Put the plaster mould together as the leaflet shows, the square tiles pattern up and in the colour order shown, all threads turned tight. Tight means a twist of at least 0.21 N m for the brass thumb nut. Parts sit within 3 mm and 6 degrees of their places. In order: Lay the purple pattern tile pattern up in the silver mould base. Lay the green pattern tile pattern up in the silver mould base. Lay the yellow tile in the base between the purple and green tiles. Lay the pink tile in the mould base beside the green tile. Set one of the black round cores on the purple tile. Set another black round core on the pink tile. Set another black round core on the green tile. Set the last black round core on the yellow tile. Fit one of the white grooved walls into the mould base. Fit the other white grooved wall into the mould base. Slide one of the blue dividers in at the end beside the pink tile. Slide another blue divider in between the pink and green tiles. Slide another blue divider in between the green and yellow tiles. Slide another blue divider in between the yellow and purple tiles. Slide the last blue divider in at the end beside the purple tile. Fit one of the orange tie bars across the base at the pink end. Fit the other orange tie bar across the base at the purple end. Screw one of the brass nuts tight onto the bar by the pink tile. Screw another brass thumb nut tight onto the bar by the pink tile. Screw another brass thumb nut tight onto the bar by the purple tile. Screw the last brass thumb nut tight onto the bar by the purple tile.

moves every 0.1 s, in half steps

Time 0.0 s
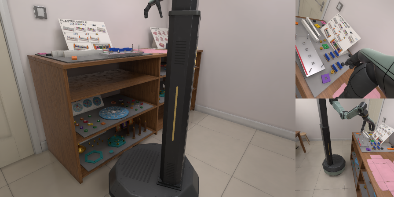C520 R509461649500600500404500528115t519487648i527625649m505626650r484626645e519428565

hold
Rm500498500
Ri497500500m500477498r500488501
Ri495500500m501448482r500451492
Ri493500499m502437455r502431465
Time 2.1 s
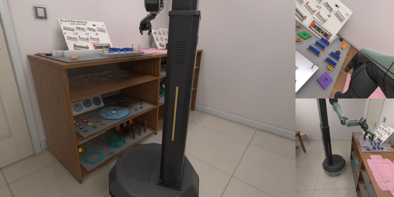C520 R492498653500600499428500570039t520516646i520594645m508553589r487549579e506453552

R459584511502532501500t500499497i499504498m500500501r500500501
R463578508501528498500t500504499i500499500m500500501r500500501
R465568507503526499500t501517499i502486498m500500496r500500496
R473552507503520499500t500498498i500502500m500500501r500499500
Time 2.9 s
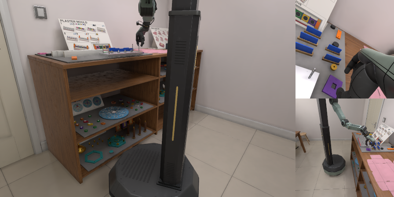C520 R481521656500600500452500588029t520523643i520590643m508552588r486549578e497459546

hold
hold
R500506500500498500500
R501516498
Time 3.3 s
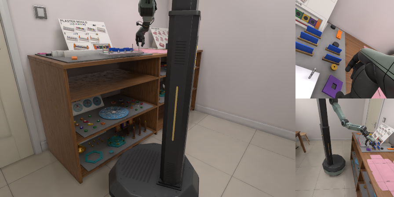C520 R481521656500600500451500587041t518515642i519598643m508552589r486549579e497459546

R500524496500496500500t501500500
R500532493500494500500
R501534494500496500500
R499530497500498500500
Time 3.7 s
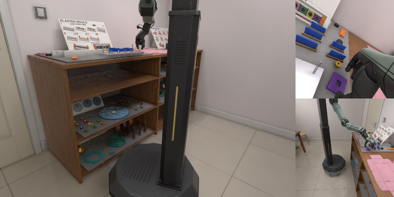C520 R481528655500600500449500586041t519515642i519598643m508552589r486549579e498459547

R498524499
R500518500
R501510498
hold
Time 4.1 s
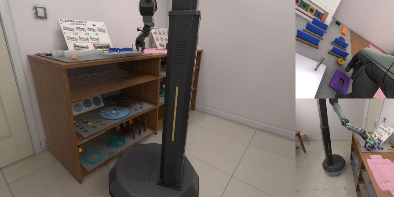C520 R481532655500600500448500586041t519515642i519598643m508552589r486549579e498458547

hold
hold
R498502499
R500504500
R500508500
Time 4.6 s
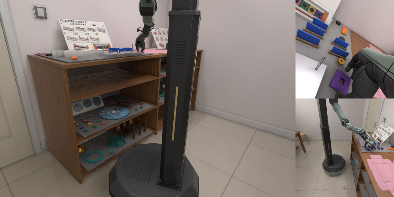C520 R481532655500600500448500586041t519515642i519598643m508552589r486549579e498458547

R500508500
R500508500
R500508500
R500508500
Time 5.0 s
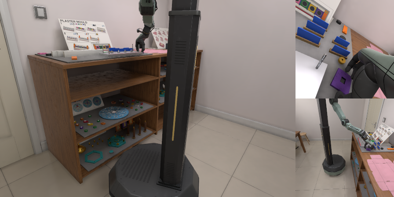C520 R481534655500600500448500586041t519515642i519598643m508552589r486549579e498457548

R500508500
R500508500
R500500500
hold
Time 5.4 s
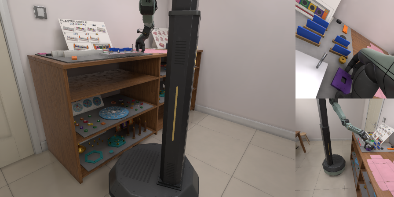C520 R481535655500600500448500586041t519515642i519598643m508552589r486549579e498457549

R500500500
hold
hold
hold
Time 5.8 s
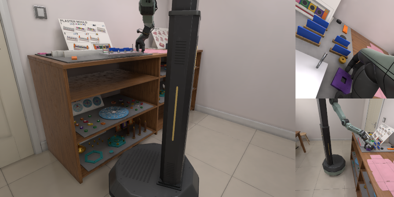C520 R481535655500600500448500586041t519515642i519598643m508552589r486549579e498457548

R500504500t500500499i500499499
R500510500t501504493i501496493
R499512497t501505492i501495492
R498512499t502506492i502496492
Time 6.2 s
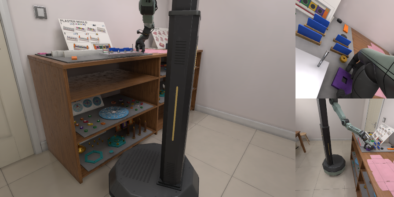C520 R481537655500600500448500586034t520519635i521593636m508552589r486549579e498457549

R499506502t502505492i502496493
Rt500501501i500498501
Rt499502502i500496502m500500498r500500498
Rt499502503m500500497r500500497
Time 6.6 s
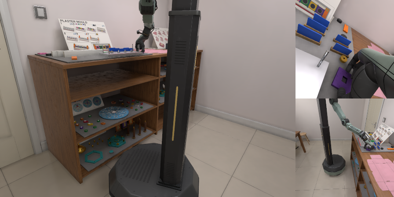C520 R481537655500600500448500586031t521521634i521591635m508552588r486549578e498456549

Rt500504498i500496497m500500496r500500497
Rm500500497r500500497
Rm500500498
Rr500501499
Rm500500499
hold
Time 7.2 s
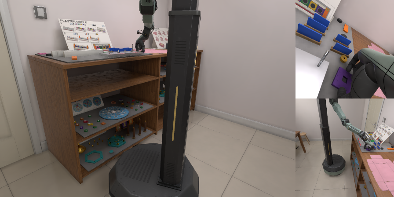C520 R481537655500600500448500586031t521522632i521591633m508553584r486550575e498457549

R500498500
hold
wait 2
R500498500t501505499i501495499m500500498r500500498
Rt501506499i501494499
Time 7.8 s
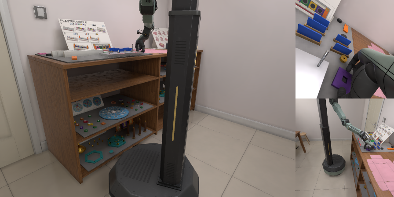C520 R481537655500600500448500586031t521521632i521591633m508553583r486550574e498457549

R500498500t501507498i501493498m500500497r500500497
Rr500501498
Rt500508498i501492498m500501498r500501498
Rt500509498m500501498
Rt500510498i501491497r500500498
hold
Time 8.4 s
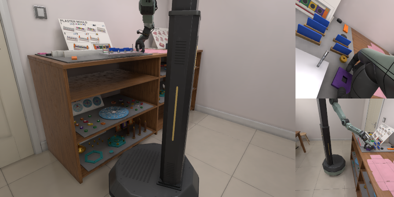C520 R481537655500600500448500586032t521522632i521591633m508554579r486551570e498457549

R500496500t500511498i501489497m500500498r500501498
R500486500
R499474497
R499454495
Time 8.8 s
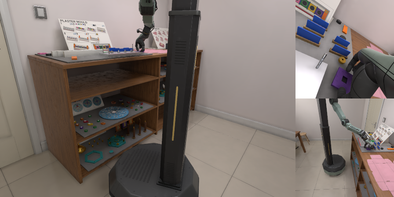C520 R481534655500600500448500586031t521522632i521591633m508554577r486551568e498458548

R495438488500498500500
R491432476502494501500i502489497m500501499r500500499
R486436461502492501500
R480442451501492503500
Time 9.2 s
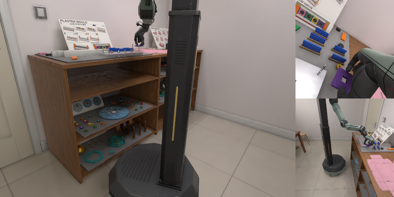C520 R479520650500600502445498584032t521522632i522591633m508554576r486551568e497465540

R469448438499490502500
R461460424497488501500
R453484414496488500500
R449510417496486500500
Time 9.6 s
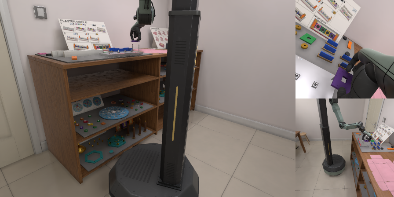C520 R470511634499600502439498579032t521522632i522591633m508555576r486551567e495473528

R459538436497484498500
R470552457497484498500
R483550478497488501500
R493538491497492501500
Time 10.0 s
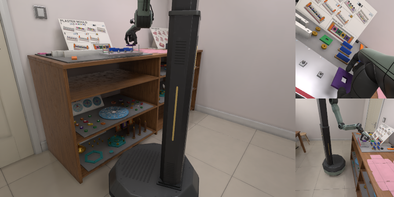C520 R464521624500600500431500572032t521522632i522591633m508555576r486551567e493477520

R498518499
hold
hold
hold
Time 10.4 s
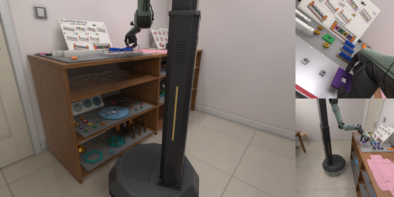C520 R463523624500600500430501571032t521522632i522591633m508555576r486551567e493477521

R502502501
R503506502
R502510501
R500514500t502512497
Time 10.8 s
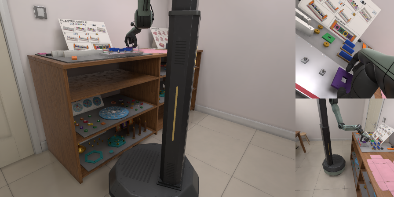C520 R464524624500600499430501571032t521522632i522591633m508555576r486551567e493477521

R500518500
R500520500
R500518500
R500518500
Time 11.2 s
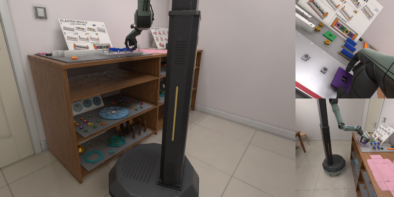C520 R464528624500600499430501571032t522522632i522591633m508555576r486551567e493477521

R501516498
R501512498
R500508500
R498506499
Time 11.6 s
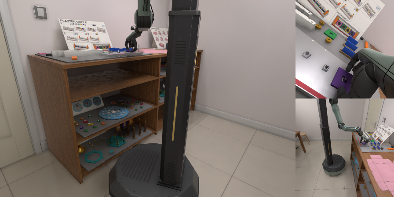C520 R464531624500600500430501571032t522522632i522591633m508555576r486551567e493477520

R498504499
hold
hold
hold
Rt500506499i501494499
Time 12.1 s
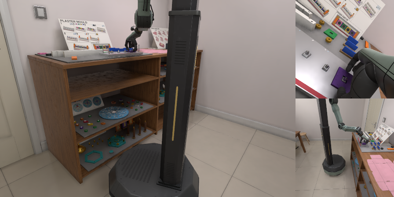C520 R464532624500600499430501571032t522522632i522591633m508555576r486551567e493477520

R498496499t501500500i500499500
R498492499t500499501i500501501
R498490499t499499502i500501502
R500488500t499499503i499502503
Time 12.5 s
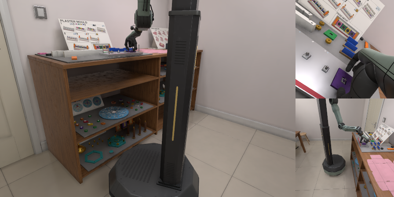C520 R464530624500600499430501571034t521521634i522592635m508555576r486551567e493477520

R500484500t498495508i498505508m500499506r500498505
R497466501502504501500t498495507i499503507m500498509r500497508
R492450498500508500500t497497505i499503505m500498509r500497508
R478458494500518500500m500500506r500499506
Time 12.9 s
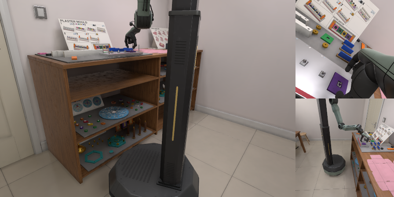C520 R462522624500600500433500575040t519516641i520597643m508552586r487548576e493478520

R463476492500530500500t500500501m500500504r500500504
R457488491500534500500t501499500i500501500m500500503
R457490491500536500500r500500502
R457492491500536500500
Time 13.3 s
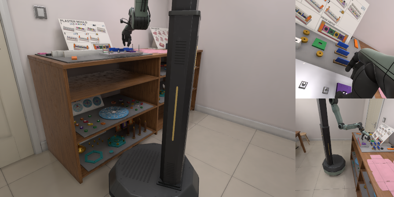C520 R453519622500600500456500590041t519515642i520598643m508552589r487548579e488480515

R457492491501536498500
R457490491501536498500
R456490492500536500500
R457492491500534500500
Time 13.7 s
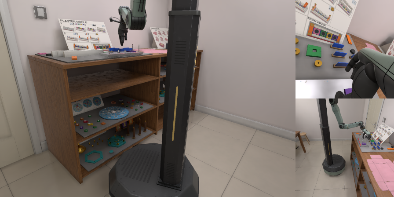C520 R443517620500600500482500598041t519515642i520598643m508552589r487548580e483480512

R457492491500534500500
R457492491500536500500
R458492492500536500500
R460492493501532498500
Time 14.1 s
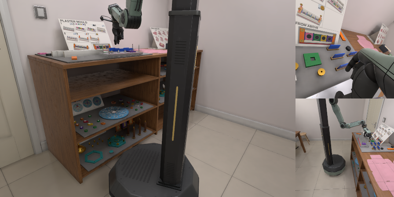C520 R434515618500600500509500600041t519515642i520598643m508552589r487548580e476479513

R466492494501526498500
R475494495500520500500
R484496495500514500500
R492498498
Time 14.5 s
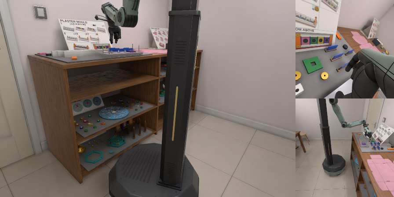C520 R429514617500600501523499597041t519515642i520598643m508552589r487548580e471477515

hold
hold
hold
B503500506
B508500517
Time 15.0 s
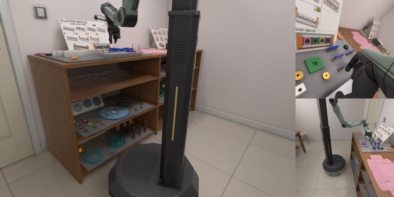C520 R427514616500600501522499598041t519515642i520598643m508552589r487548580e470477515

B514500530
R492502498 B519501540
B523501548
B526501554
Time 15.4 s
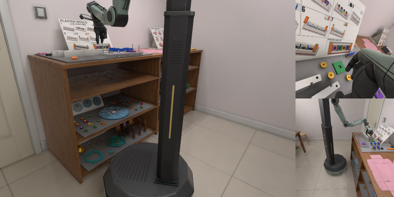C520 R399514605500600501509499600041t519515642i520598643m508552589r487548580e457477511

B528501558
B528502560
B528502559
B526501554
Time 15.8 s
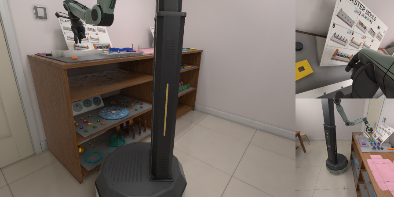C520 R364514584500600501490499600041t519515642i520598643m508552589r487548580e438477502

B523501547
B519501540
B515501530
B509500518
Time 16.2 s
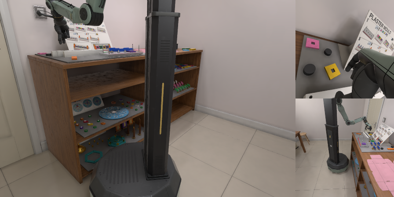C520 R345514568501600501479499598041t519515642i520598643m508552589r487548580e426477495

R503498502
B501500495
B501500485
B502500474
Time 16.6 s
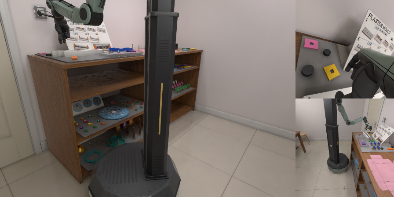C520 R347514572500600501482499598041t519515642i520598643m508552589r487548580e426477495

R499502502 B503500465
B504500458
R501500503 B505500451
R503498502500502500500 B506500444
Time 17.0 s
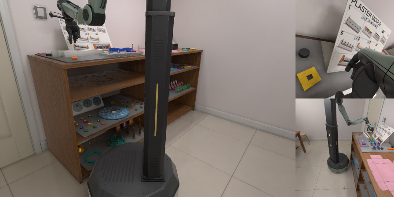C520 R360514590500600501496499600041t519515642i520598643m508552589r487548580e427477502

B506500440
B506500438
B506500437
R500500500 B506500437
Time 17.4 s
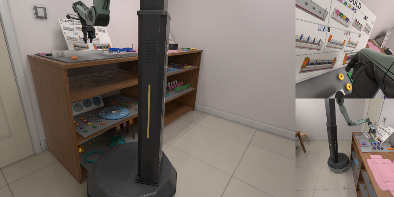C520 R382514612501600501516499599041t519515642i520598643m508552589r487548580e431476512

B506500439
B506500443
B505500449
B504500455
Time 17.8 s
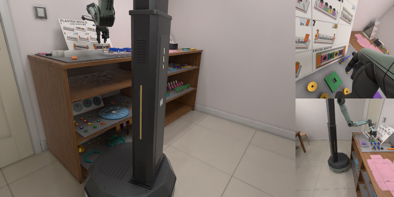C520 R405514627501600500532499595041t519515642i520598643m508552589r487548580e437476521

B504500463
B503500472
R498500499 B502500481
R497500498 B501500491
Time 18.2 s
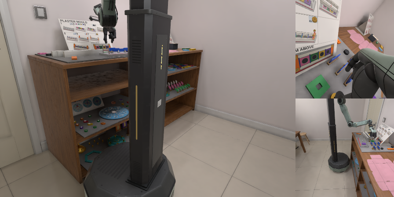C520 R416514633501600500539499592041t519515642i520598643m508552589r487548580e440476525

R497500498
hold
hold
hold
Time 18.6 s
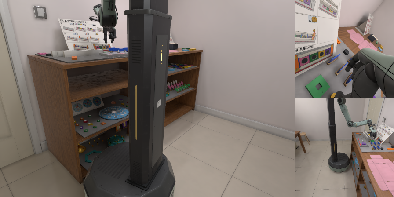C520 R416514632501600501539499592041t519515642i520598643m508552589r487548580e440476525

R491508499500506500500
R482516499500514500500
R472522497500524500500
R464528498500528500500
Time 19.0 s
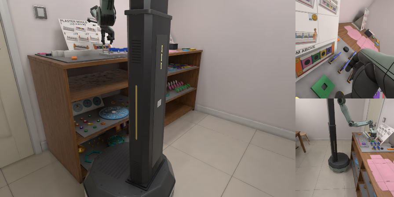C520 R411518632500600500551499586041t519515642i520598643m508552589r487548580e437475526

R464530498500528500500
R466528499500526500500
R475522499500522500500
R485514498500514500500
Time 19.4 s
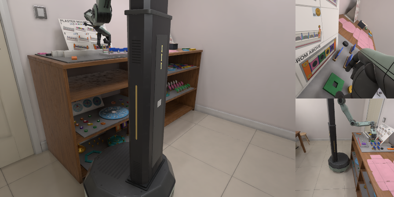C520 R405524632501600500566499575041t519515642i520598643m508552589r487548580e431471531

R492506498500506500500
hold
hold
hold
R501510503499500502500
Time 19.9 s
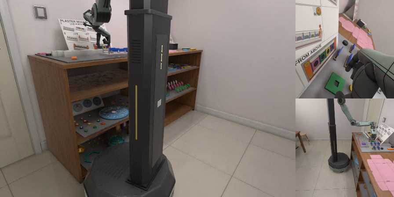C520 R404525631501600500567499574041t519515642i520598643m508552589r487548580e430470531

R501520503
R501528503
R501530503
R500528500
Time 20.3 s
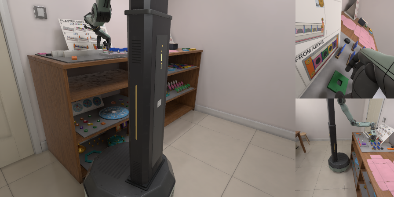C520 R404530632500600500567500574041t519515642i520598643m508552589r487548580e430470532

R500526500502498501500
R500520500
R500514500
hold
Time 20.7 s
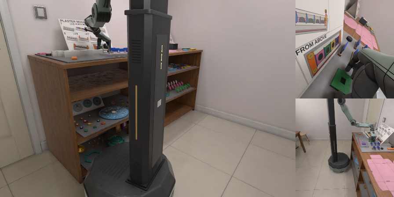C520 R404535632500600500567500575041t519515642i520598643m508552589r487548580e430470532

hold
hold
hold
R500506500t501503494i501496494
R500510500t501505492i501495492
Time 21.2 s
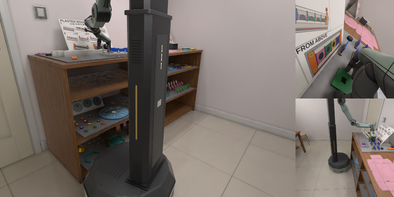C520 R404536632500600500567500575037t520517638i520595639m508552589r487548580e430470532

R500510500t501505492i501495492
R500506500t502505492i501496493
R500504500t502504495i501495496
Rt500500501i500500501
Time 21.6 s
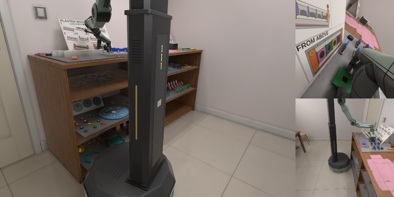C520 R404537632500600500567500575031t522522630i521591632m508552589r487548580e430470532

Rt499503503i501495501m500500499r500500498
Rt499504502m500500496r500500497
Rt500503499i501496498r500500496
Rt500504499m500500496
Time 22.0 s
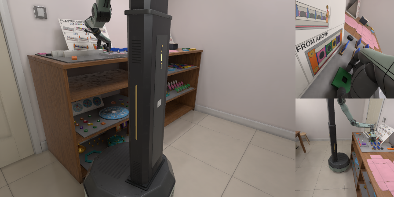C520 R404537632499600500567500574031t521522632i522591633m508552586r487548576e430470532

Ri500495498m500500497r500501497
Rt500505499m500500497
Rt500506498i501493498r500501498
Rt500507498m500500498r500501498
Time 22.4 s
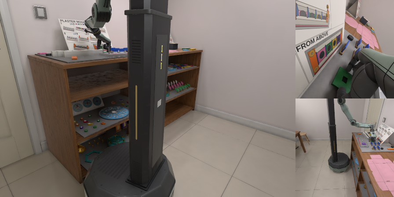C520 R404537632499600500567500575031t521522632i522591632m508552582r487549573e430470532

R499500497
Rt500508499i501491498m500501498r500501498
R500500500
Rt500510498i501490497m500501497r500501498
hold
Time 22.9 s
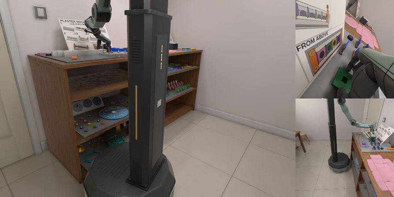C520 R404537632499600500567500575032t521521632i521591632m508554579r486551571e430470532

R500500500t501511497i502489496m500500498r500500498
hold
R500498500m500500498r500501498
R500486500
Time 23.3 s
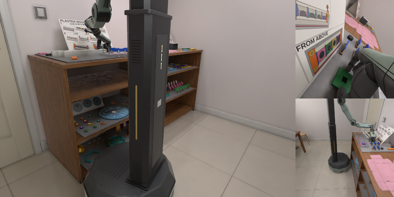C520 R404537632500600500567500575032t522521632i522590632m508554577r486552568e430470532

R500472500
R504456498500496500500
R510448492498490499500
R518454485500478500500
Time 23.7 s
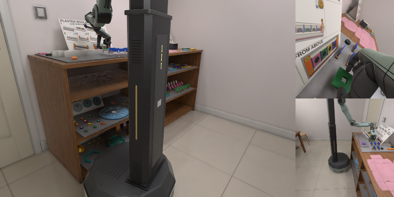C520 R406527631500600500562500578032t522521632i522590632m508554576r486552568e431472530

R527468479500468500500
R532480473500464500500
R532484473500464500500
R532488473500464500500
